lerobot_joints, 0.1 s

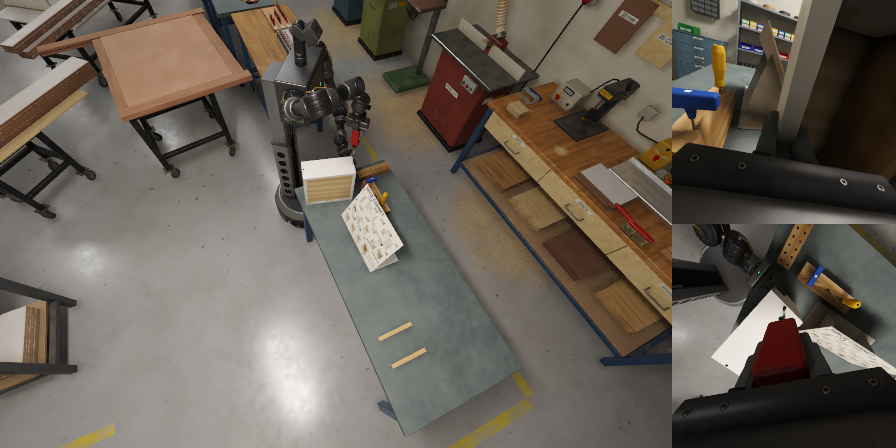R joints 142 38 -122 124 -71 35 -91, 423 -276 498, -1 0 -100, 99 -15 -1, 42. L joints 26 -3 -87 68 18 9 -150, 415 -255 139, 39 -92 0, -92 -39 0, 16. Torso joints 872. Base. Camera 537 -1391 1575, -8 47 -88, 97 23 4
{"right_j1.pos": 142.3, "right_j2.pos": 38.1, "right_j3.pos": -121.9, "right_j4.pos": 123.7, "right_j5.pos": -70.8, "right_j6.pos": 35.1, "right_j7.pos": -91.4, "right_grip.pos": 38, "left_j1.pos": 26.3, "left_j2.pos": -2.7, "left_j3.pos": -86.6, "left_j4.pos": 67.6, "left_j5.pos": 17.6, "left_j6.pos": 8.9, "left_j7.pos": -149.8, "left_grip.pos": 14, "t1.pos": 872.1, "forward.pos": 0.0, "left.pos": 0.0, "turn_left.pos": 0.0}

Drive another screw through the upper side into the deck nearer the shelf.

{"right_j1.pos": 141.6, "right_j2.pos": 38.4, "right_j3.pos": -121.9, "right_j4.pos": 124.2, "right_j5.pos": -70.5, "right_j6.pos": 34.3, "right_j7.pos": -91.0, "right_grip.pos": 29, "left_j1.pos": 26.2, "left_j2.pos": -2.6, "left_j3.pos": -86.6, "left_j4.pos": 68.0, "left_j5.pos": 17.8, "left_j6.pos": 8.1, "left_j7.pos": -150.1, "left_grip.pos": 0, "t1.pos": 872.3, "forward.pos": 0.2, "left.pos": 0.0, "turn_left.pos": 0.0}
